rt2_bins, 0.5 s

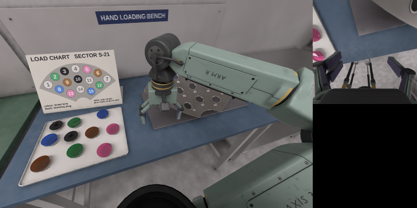R 539 -17 989, 0 -1 -100, 7 -100 1, 115. Base. Head 0 42. Camera 239 0 1335, 74 0 -67, 0 -100 0

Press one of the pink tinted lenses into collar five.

0 149 238 120 128 128 160 98 128 128 128 128 128
